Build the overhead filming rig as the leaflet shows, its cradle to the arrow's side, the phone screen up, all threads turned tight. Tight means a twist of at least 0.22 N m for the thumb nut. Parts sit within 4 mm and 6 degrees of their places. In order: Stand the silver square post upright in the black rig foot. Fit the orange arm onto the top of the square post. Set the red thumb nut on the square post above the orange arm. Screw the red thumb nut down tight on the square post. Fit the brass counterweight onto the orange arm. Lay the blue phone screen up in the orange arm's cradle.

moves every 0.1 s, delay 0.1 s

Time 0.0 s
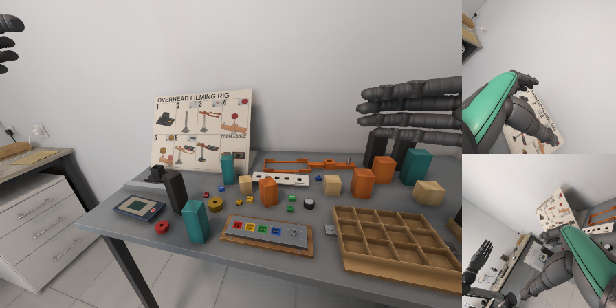C526 R542514292400499496496501600096t515488623i521606624m504606625r487607622l472604602e581594235 L432483318561495579579511439096t515512623i521394624m504394625r487393622l472396602e385566267 E519505

hold
R500497499 L500497499
R499492498e506491494 L499492498e503495502
R499486498501500500500e508483488 L499487497501500500500e507492502
R500481497e506477485 L499481496e508487500
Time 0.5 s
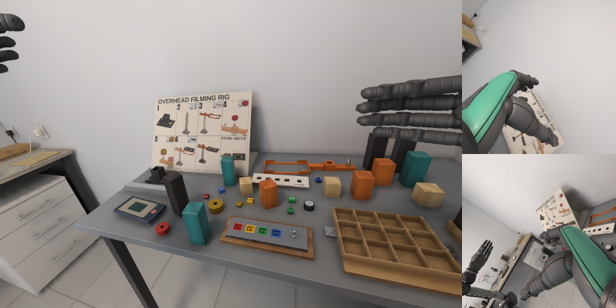C525 R542514292400499496496501600096t515488623i521606624m504606625r487607622l472604602e582594235 L432483319561495579579511439096t515512623i521394624m504394625r487393622l472396602e386566268 E519505

R500478497e504473486 L500478497e507482499
R499474499e505469488 L499474499e506477499
R500474500500500500500e504469489 L500474500e505477499
R500477500e502471490 L500476500e506479498
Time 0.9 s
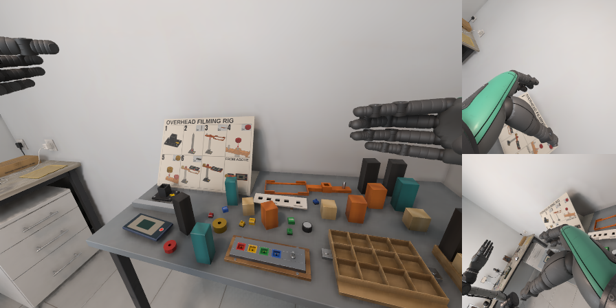C522 R544516298400499497497500600096t515488623i521606624m504606625r487607622l472604602e587596236 L434486325562494578578511439096t515512623i521394624m504394625r487393622l472396602e391572276 E519505

R500479500e500473490 L500479500e507482497
R500480500e500474490 L500480500e507483497
R500479500e500474491 L500480500e507483497
R500479500e500474492 L500479500e507482497
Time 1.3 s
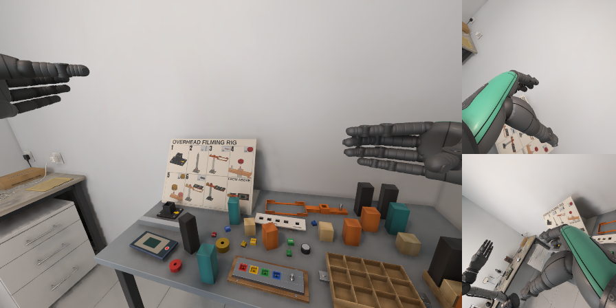C519 R546520303400499497497500600096t515488623i521606624m504606625r487607622l472604602e589595237 L436489331562494578578511438096t515512623i521394624m504394625r487393622l472396602e396574281 E519505

R500481500e499475491 L500480500e507483497
R500481500e499475492 L500480501e507483497
R501480500e500475493 L501480501e507483497
R501481500e499476493 L501482500e507484497
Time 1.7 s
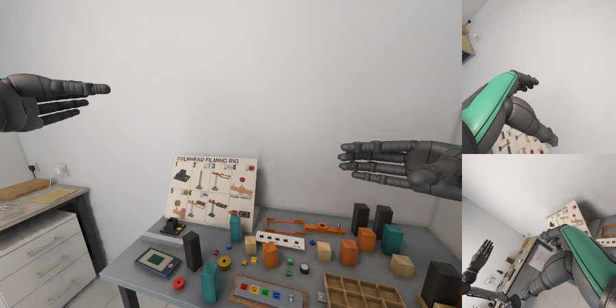C515 R549523310400499498498500600096t515488623i521606624m504606625r487607622l472604602e591597239 L439492338563494578578511438096t515512623i521394624m504394625r487393622l472396602e401580287 E519505

R500481501e499476493 L500482500e508484497
R500480501e500475494 L500480501e508482498
R500480500e500476494 L500480501e509483498
R500482500e499476494 L500481501e509483498
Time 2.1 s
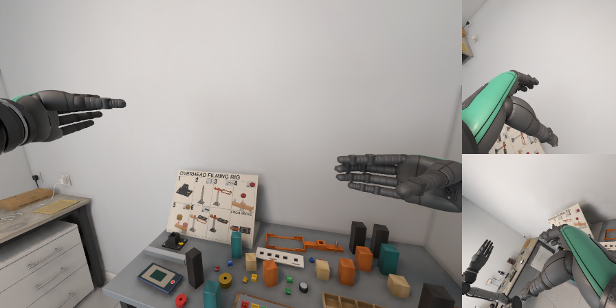C513 R551526315400499498498500600096t515488623i521606624m504606625r487607622l472604602e592598242 L441495343563494577578511438096t515512623i521394624m504394625r487393622l472396602e406584291 E519505

R500481501e499476494 L501481501e510483499
R500481501e500476494 L501481501e512483500
R501483501499500500500e500477494 L500482501499500500500e513485500
R501486501e499479493 L501486502e514488498
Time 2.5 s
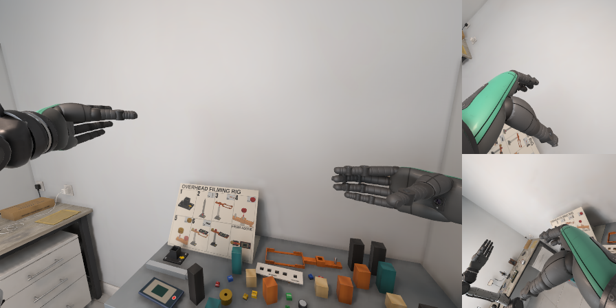C511 R552528319400499498498500600096t515488623i521606624m504606625r487607622l472604602e593597243 L443497348563494577577511438096t515512623i521394624m504394625r487393622l472396602e412586295 E519505

R501490501e500484493 L501491502e515493497
Re501491495 Le514498500
R500500501
hold
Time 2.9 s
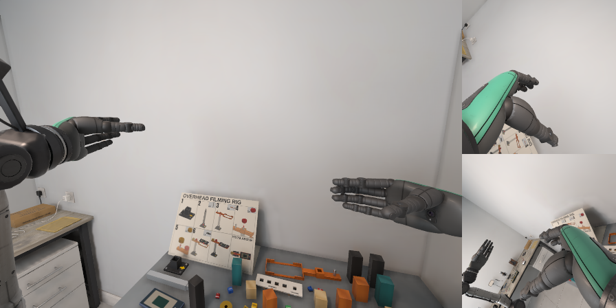C509 R554532323400499498498501600096t515488623i521606624m504606625r487607622l472604602e594598243 L444501352563495577577511438096t515512623i521394624m504394625r487393622l472396602e419591297 E519505

hold
L500498500
hold
E493512
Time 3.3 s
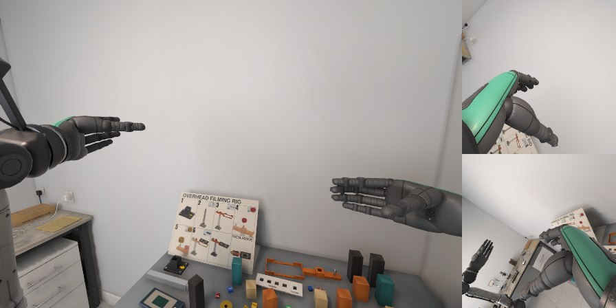C510 R553532323400499498498501600096t515488623i521606624m504606625r487607622l472604602e594597243 L444500352563495577577511438096t515512623i521394624m504394625r487393622l472396602e420590297 E519505

E478538
E459571
E442600
E433616
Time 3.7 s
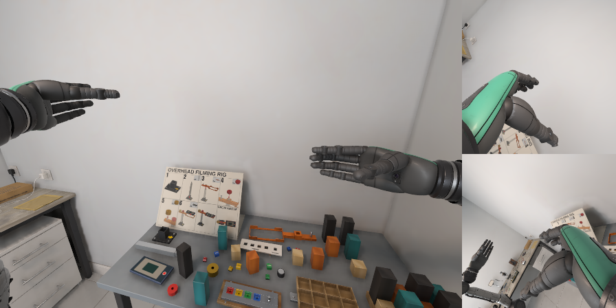C520 R543527327401499488488501599096t515488623i521606624m504606625r487607622l472604602e592593253 L431496345555495584584511446096t515512623i521394624m504394625r487393622l472396602e413586288 E513516

E434615
E446595
E465561
hold
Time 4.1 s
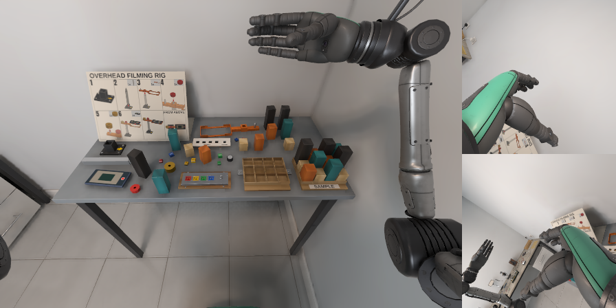C547 R515517338408499462462501592096t515488623i521606624m504606625r487607622l472604602e582583279 L402486325530495595595511470096t515512623i521394624m504394625r487393622l472396602e399576266 E497542

hold
hold
hold
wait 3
B503501502
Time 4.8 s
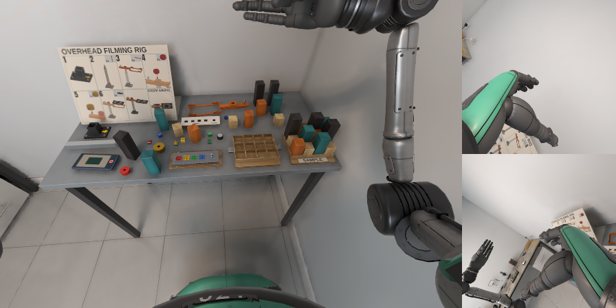C551 R510515339409499458458501591096t515488623i521606624m504606625r487607622l472604602e580581283 L399484322526495596596511474096t515512623i521394624m504394625r487393622l472396602e398574262 E495546

B508504506
B515508511
B521512516
B526515520
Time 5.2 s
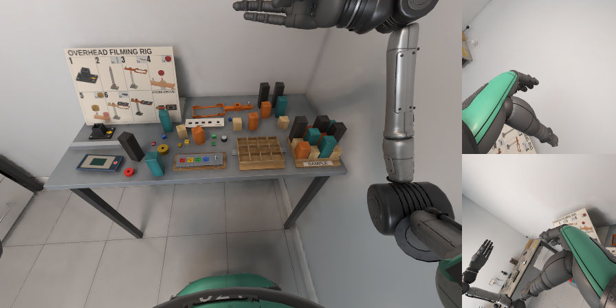C551 R510515340409499458458500591096t515488623i521606624m504606625r487607622l472604602e579581284 L399484322526494596596511474096t515512623i521394624m504394625r487393622l472396602e397574263 E495546

B530517523
B534518526
B537520528
B538522530
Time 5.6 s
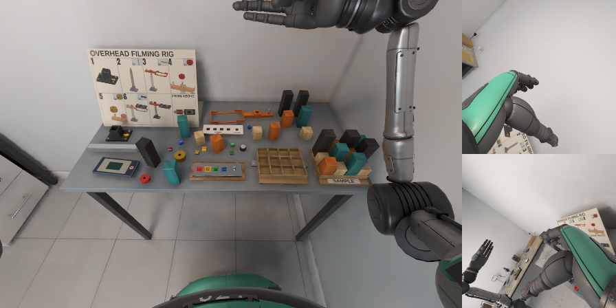C551 R510515340409499458458500591096t515488623i521606624m504606625r487607622l472604602e581581281 L399484322526495596596511474096t515512623i521394624m504394625r487393622l472396602e399574262 E495546

B539522530
B539522530
B538521529
B535520528
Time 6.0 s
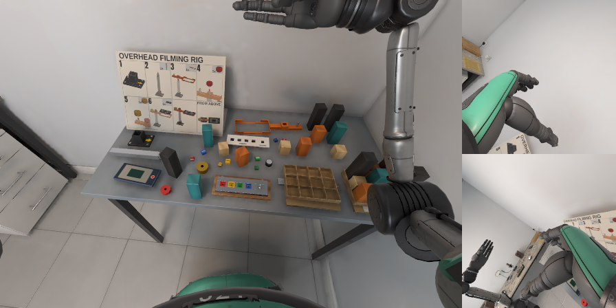C551 R510515339409499458458501591096t515488623i521606624m504606625r487607622l472604602e582581280 L399484322526495596596511474096t515512623i521394624m504394625r487393622l472396602e400574261 E495546

B532518525
B528515521
B523512517
B518510514
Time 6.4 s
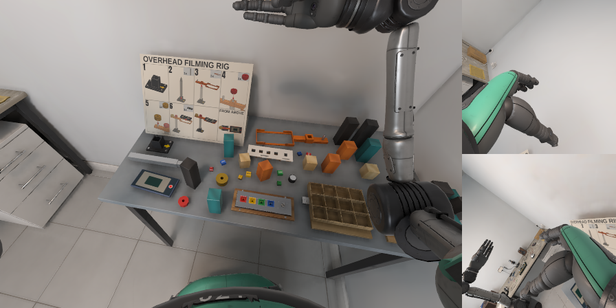C551 R510515339409499458458501591096t515488623i521606624m504606625r487607622l472604602e581581281 L399484322526495596596510474096t515512623i521394624m504394625r487393622l472396602e399574261 E495546

B512507509
B505503504
hold
B501500501
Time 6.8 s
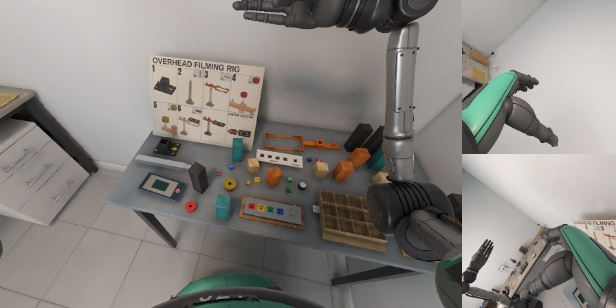C551 R510516339409499458458501591096t515488623i521606624m504606625r487607622l472604602e580581283 L399484322526495596596510474096t515512623i521394624m504394625r487393622l472396602e399574262 E495546

hold
B503501502
B504502503
B505503504
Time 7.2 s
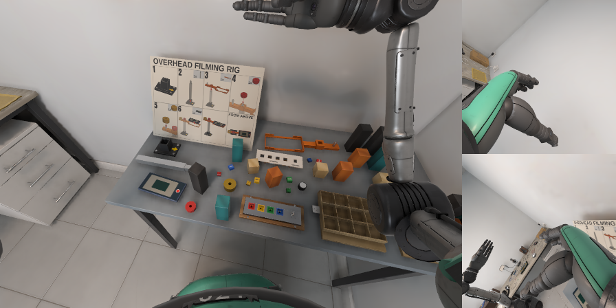C551 R510515340409499458458501591096t515488623i521606624m504606625r487607622l472604602e580581283 L399484322526495596596511474096t515512623i521394624m504394625r487393622l472396602e398574262 E495546

B505503504
B506503504
B506503504
B507504505
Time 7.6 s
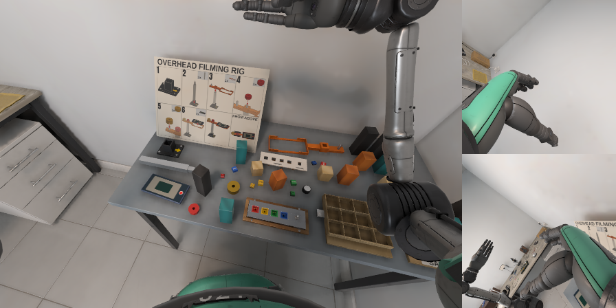C551 R510515339409499458458501591096t515488623i521606624m504606625r487607622l472604602e580581283 L399484322526495596596511474096t515512623i521394624m504394625r487393622l472396602e398574263 E495546

B507504506
B508504506
B508504506
B509505507
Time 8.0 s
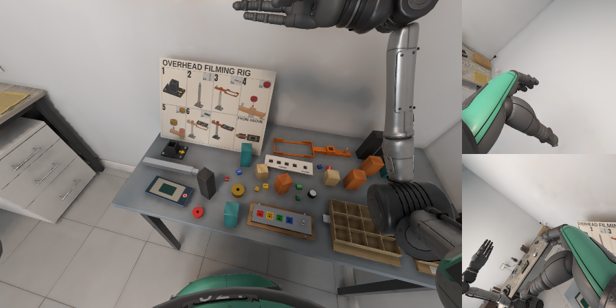C551 R510515339409499458458501591096t515488623i521606624m504606625r487607622l472604602e580581283 L399484322526495596596511474096t515512623i521394624m504394625r487393622l472396602e398574262 E495546

B509505507
B509505507
B509505507
B510505507
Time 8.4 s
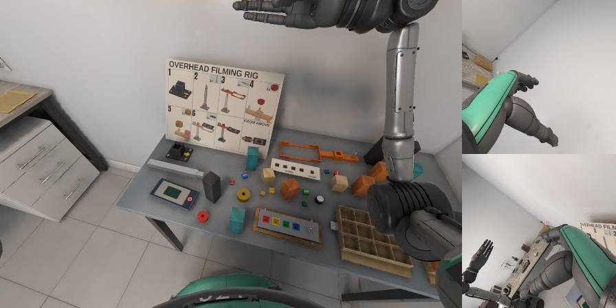C551 R510515339409499458458501591096t515488623i521606624m504606625r487607622l472604602e580581283 L399484322526495596596511474096t515512623i521394624m504394625r487393622l472396602e398574262 E495546

B510505507
B510505507
B509505507
B509505507
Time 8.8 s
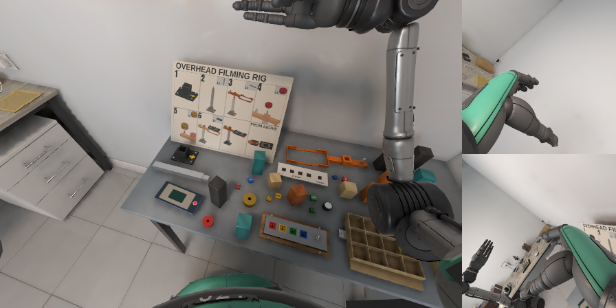C551 R510515339409499458458501591096t515488623i521606624m504606625r487607622l472604602e580581283 L399484322526495596596511474096t515512623i521394624m504394625r487393622l472396602e398574262 E495546

B509505507
B508504507
B508504506
B508504506
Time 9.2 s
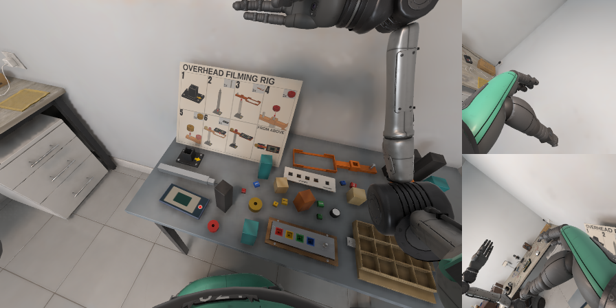C551 R510515339409499458458501591096t515488623i521606624m504606625r487607622l472604602e580581283 L399484322526495596596511474096t515512623i521394624m504394625r487393622l472396602e398574262 E495546

B507504505
B506503505
B506503504
B505503504
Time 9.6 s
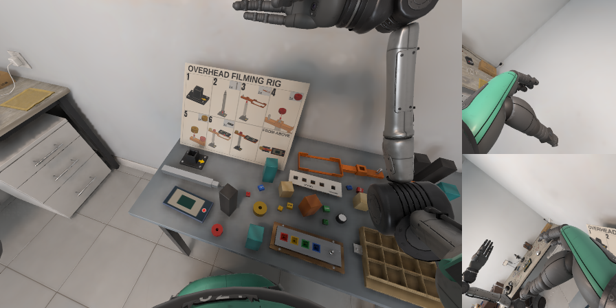C551 R510515339409499458458501591096t515488623i521606624m504606625r487607622l472604602e580581283 L399484322526495596596511474096t515512623i521394624m504394625r487393622l472396602e398574262 E495546

B504502503
B504502503
B503502502
B502501502
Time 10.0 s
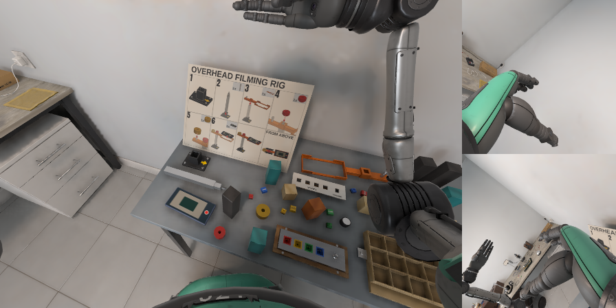C551 R510515339409499458458501591096t515488623i521606624m504606625r487607622l472604602e580581283 L399484322526495596596511474096t515512623i521394624m504394625r487393622l472396602e398574262 E495546

hold
hold
hold
hold
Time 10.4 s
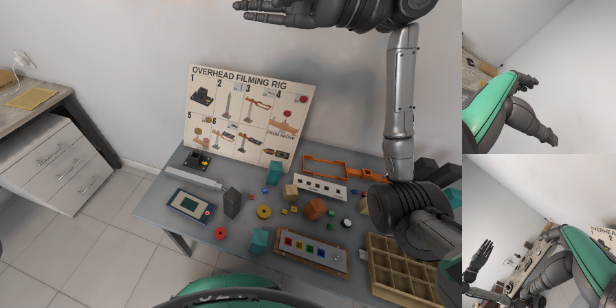C551 R510515339409499458458501591096t515488623i521606624m504606625r487607622l472604602e580581283 L399484322526495596596511474096t515512623i521394624m504394625r487393622l472396602e398574262 E495546

hold
hold
hold
hold
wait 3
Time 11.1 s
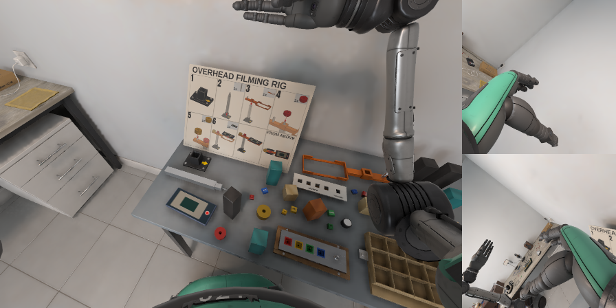C551 R510515339409499458458501591096t515488623i521606624m504606625r487607622l472604602e580581283 L399484322526495596596511474096t515512623i521394624m504394625r487393622l472396602e398574262 E495546

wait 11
Li501500500r500513502l500503502
Li502500500m501500500r501546492l502524507
Lm502500500r502561468l506556494
Li502500500r502550450l507561465
Lr501521456l504539454
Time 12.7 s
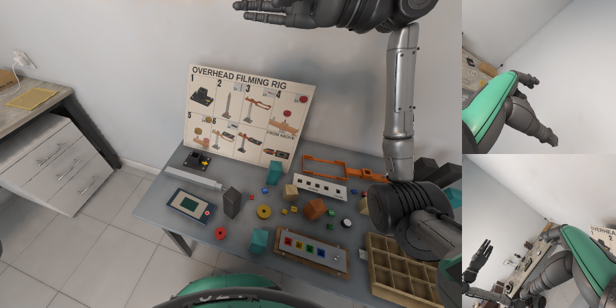C551 R510515339409499458458501591096t515488623i521606624m504606625r487607622l472604602e580581283 L399484322526495596596511474096t515512623i523395624m505394625r488449603l476438605e398574262 E495546

Lr501505475l502510464
Ll500500488
Lt500499500i500503501m500501500r501500496l501499494
L503505504498500504500t500494501i500510501m500507500
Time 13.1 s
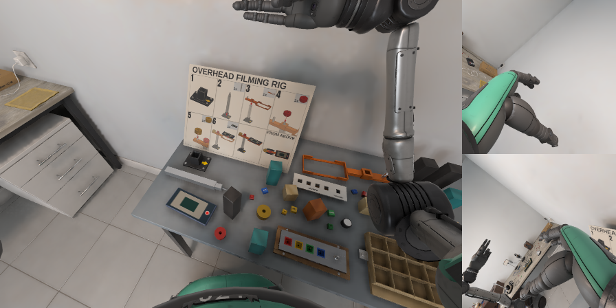C551 R510515339409499458458501591096t515488623i521606624m504606625r487607622l472604602e580581283 L399484322526495596596511474096t515512623i524395624m506394625r490460568l478462562e398574262 E495546

L508512510494500511500t500489501i500514501m500512500
L514519516490501518500t500485501i500512500m500512500
L519523520487503523500t500487500i500510500m500512500
L524523522484505526500t500488500i500511500m500512500
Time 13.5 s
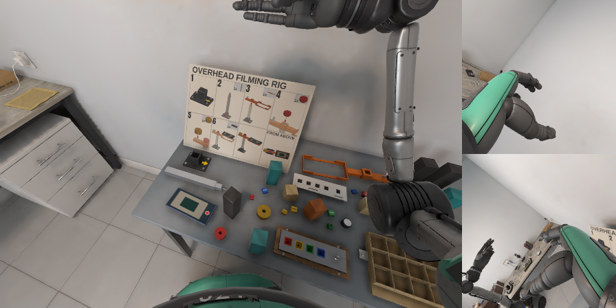C551 R510515339409499458458501591096t515488623i521606624m504606625r487607622l472604602e580581283 L403491327527510596592526471076t515499624i524410626m506406625r490460566l479461559e396575259 E495546

L528521522483506528500t500487500i500511500m500512500
L530518520483508529500t500487500i500511500m501512500
L532517518483511528500t500489500i500505500m501511500
L533516515483513526500t500497500i500506500m500505500
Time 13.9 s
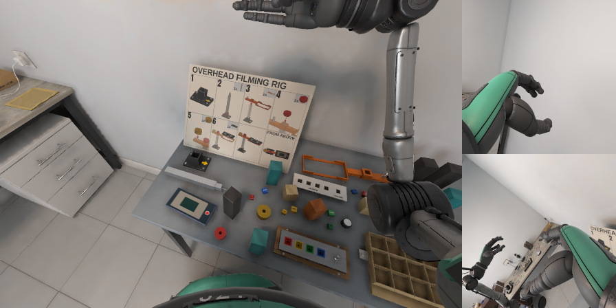C551 R510515339409499458458501591096t515488623i521606624m504606625r487607622l472604602e580581283 L415502336524545586571552453047t515484624i524423626m506421625r490460566l479461559e389569255 E495546

L534516513483514525500t500498500m500504500
L535518511482516524500t500501500i500502500m500501500
L536520509481518523500t500493499i500504499m500505499r500500498l500500499
L536525507481520521500t500498500i500501500m500501500r499500500l500500501
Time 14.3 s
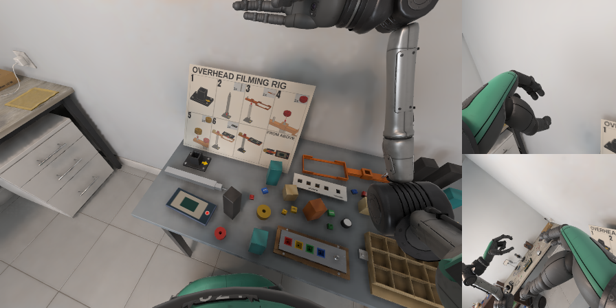C551 R510515339409499458458501591096t515488623i521606624m504606625r487607622l472604602e580581283 L430511341519573565537556426040t515481624i524427626m507426625r490460566l479461559e385557259 E495546

L536530505481521519500t500496500i500502500m500502500r500500499l500499500
L535536503481522516500t500502500i500499500m500499500r500500501l500500501
L534541501481521514500t500501500i500499500m500499500
L531546500482519512500
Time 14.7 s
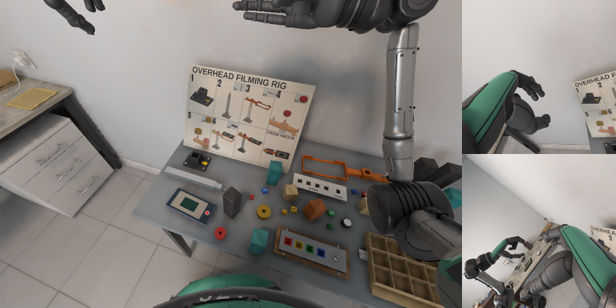C551 R510515339409499458458501591096t515488623i521606624m504606625r487607622l472604602e580581283 L445526342511593536497537407035t515478624i524428625m506428625r490460566l479461560e389552268 E495546

L528549499485518509500
L525552497488514506500
L521554496491509504500
L519555495495506502500
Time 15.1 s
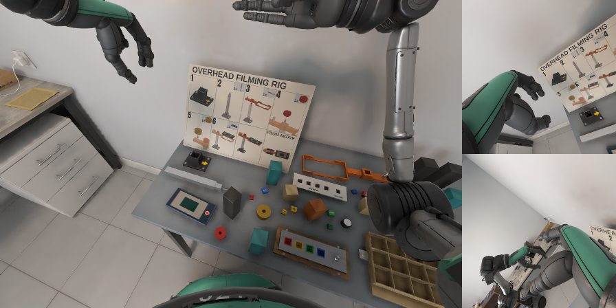C551 R510515339409499458458501591096t515488623i521606624m504606625r487607622l472604602e580581283 L456549340504599514471514405036t515479624i524428625m506427625r490460566l479461560e394557271 E495546

L517555494498503501500
L515556494
L513557494e497519480
L512557494
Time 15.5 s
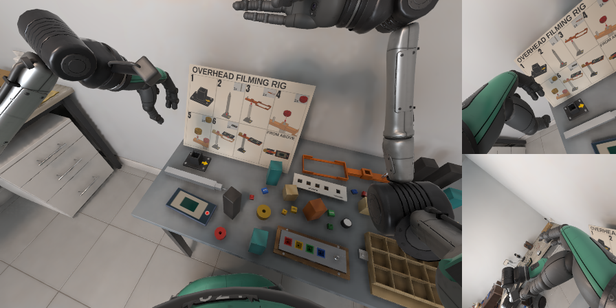C551 R510515339409499458458501591096t515488623i521606624m504606625r487607622l472604602e580581283 L463573338503599510467511406037t515479624i524428625m506427625r490460566l479461560e394566265 E495546

L511557494500500500500
L510555494
L509551494
L507547494
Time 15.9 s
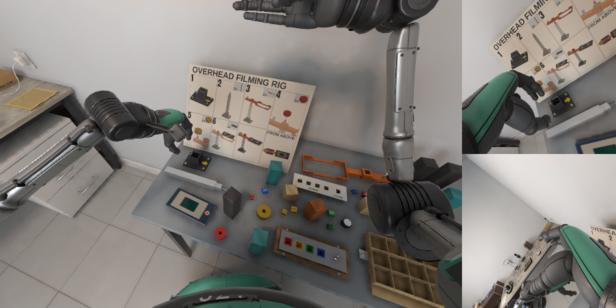C551 R510515339409499458458501591096t515488623i521606624m504606625r487607622l472604602e580581283 L468598335503599510467510406037t515479624i524428625m506427625r490460566l479461560e394574257 E495546

L506543495
L505539496
L504535496
L503529497
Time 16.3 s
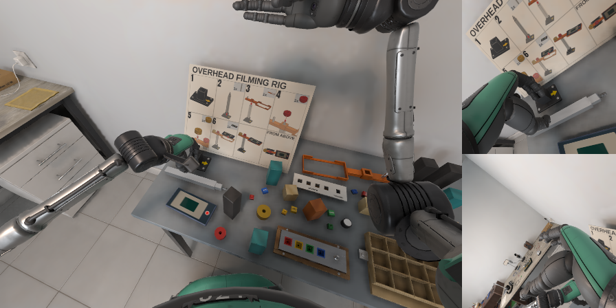C551 R510515339409499458458501591096t515488623i521606624m504606625r487607622l472604602e580581283 L471616333504599510467510406037t515479624i524428625m506427625r490460566l479461560e396580251 E495546

L503523498
L502513499
hold
L500500499
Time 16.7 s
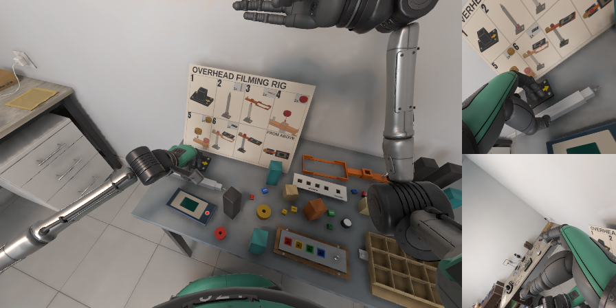C551 R510515339409499458458501591096t515488623i521606624m504606625r487607622l472604602e580581283 L472624332504599510467511406037t515479624i524428625m506427625r490460566l479461560e398583248 E495546

hold
hold
L501504499
L502511499
L502516498500501500500e501502498
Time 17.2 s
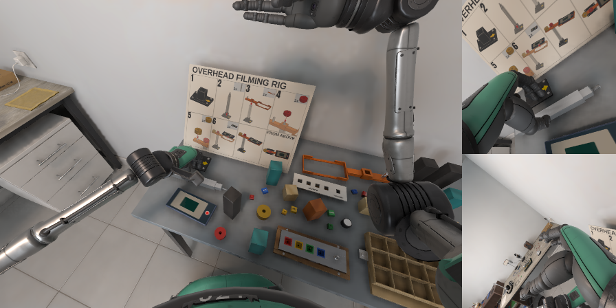C551 R510515339409499458458501591096t515488623i521606624m504606625r487607622l472604602e580581283 L472626332504599510467511406037t515479624i524428625m506427625r490460566l479461560e398584248 E495546

L502519499e501502498
L501519500
L501516500
L501511500
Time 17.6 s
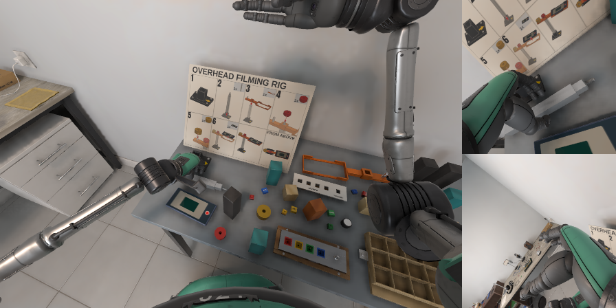C551 R510515339409499458458501591096t515488623i521606624m504606625r487607622l472604602e580581283 L473633332504599510466511407037t515479624i524428625m506427625r490460566l479461560e399585247 E495546

L500508500
L500504500
hold
hold
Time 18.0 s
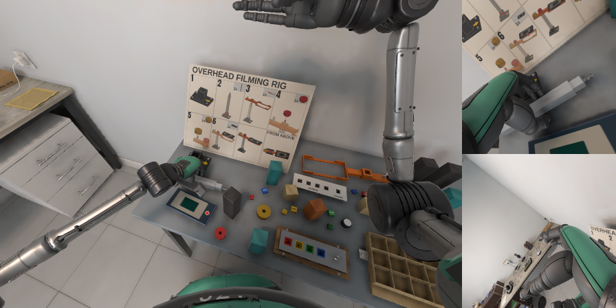C551 R510515339409499458458501591096t515488623i521606624m504606625r487607622l472604602e580581283 L473637332504599510466511406037t515479624i524428625m506427625r490460566l479461560e400586246 E495546

Lt500499500i500501500m500501500
Lt500496500i500505500m500505500
hold
Lt500496500i500505500m500505500
Lt500496500i500505500m500505500
Li500505500m500505500
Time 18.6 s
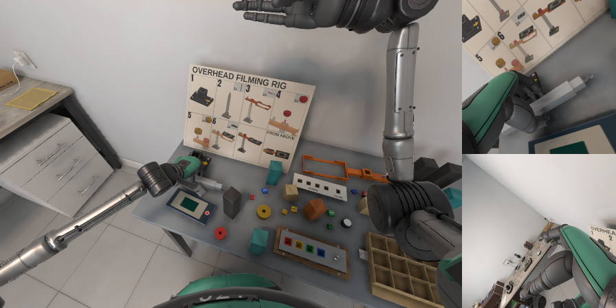C551 R510515339409499458458501591096t515488623i521606624m504606625r487607622l472604602e580581283 L473637332504599510466511406027t515475624i524433625m506432625r490460566l479461560e400586246 E495546

Lt500497500i500506500m500505500
Lt500496500i500506500m500505500
Li500504500m500505500
Lt500492498i499504498m500503498r500500499l500500499
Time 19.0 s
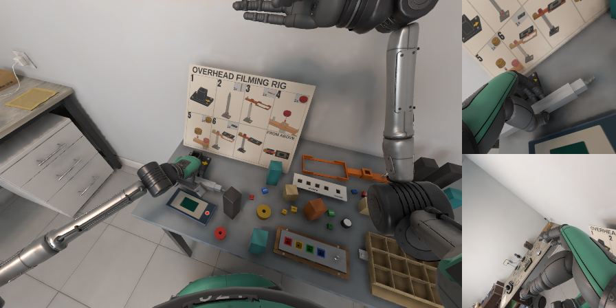C551 R510515339409499458458501591096t515488623i521606624m504606625r487607622l472604602e580581283 L473636332504599510466511406020t515472624i524438626m506437625r490460566l479461560e400586246 E495546

Lt502480493i498509496m499508496r500500497l501500497
Lt503469487i497514494m499513493
Lt504469487i497515494r500500497
Li497517494m499515493r500500497l501500497
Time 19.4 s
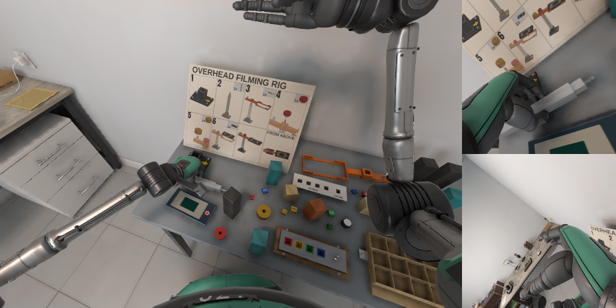C551 R510515339409499458458501591096t515488623i521606624m504606625r487607622l472604602e580581283 L473637332504599510466511406016t515470624i523439625m506438625r490460564l479461557e400586246 E495546

Li498517494r500500497
Lr500500497
Lt503471488r500500497l500500498
hold
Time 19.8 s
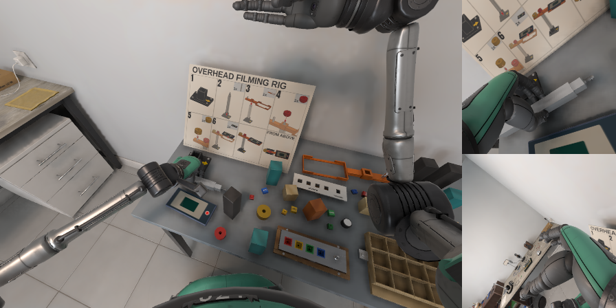C551 R510515339409499458458501591096t515488623i521606624m504606625r487607622l472604602e580581283 L473637332504599510466511406016t515469624i524439625m506438625r490460560l480461555e400586246 E495546

L500496500
L500491500500500499500t503470488r500499498l500499498
L499483500499500496500
L498476501498500491500
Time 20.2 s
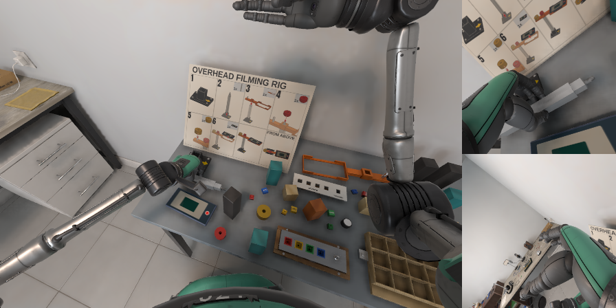C551 R510515339409499458458501591096t515488623i521606624m504606625r487607622l472604602e580581283 L473634332505599510466511406016t515470624i524439625m506438625r491460558l479460552e399586246 E495546

L496470504495500485500r499499499l500499499
L495466507493500478500
L494463512492499473500
L493461516491499471500r500498499l500499500
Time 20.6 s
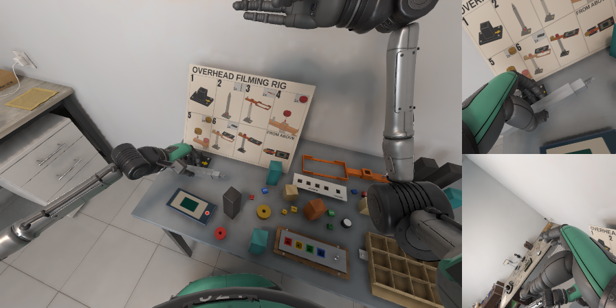C551 R510515339409499458458501591096t515488623i521606624m504606625r487607622l472604602e580581283 L472621334531595502469511405016t515470624i524439625m506438625r490459557l478459551e394580246 E495546

L493461520490499471500
L494461523490499470500
L495465523490500470500
L495469522490500470500
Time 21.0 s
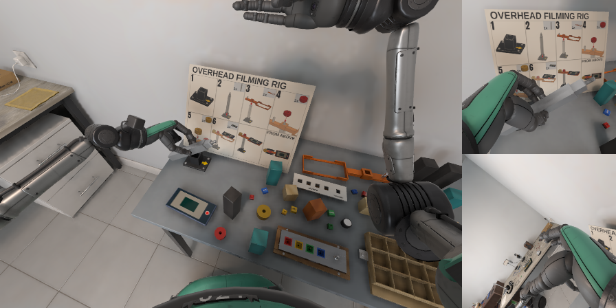C551 R510515339409499458458501591096t515488623i521606624m504606625r487607622l472604602e580581283 L471604342568573490475509404016t515470624i524439625m506438625r490457556l478458551e391576249 E495546

L495476520490500470500
L496483519490500470500
L497493516490500471500
L499501512490501473500
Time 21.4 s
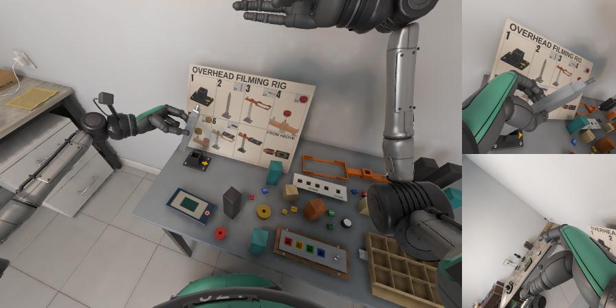C551 R510515339409499458458501591096t515488623i521606624m504606625r487607622l472604602e580581283 L470593351592534481478505403016t514470624i524439625m506438625r490457556l478458551e399582254 E495546

L500506508491501477500
L500507504494500482500
L500506501496500489500
hold
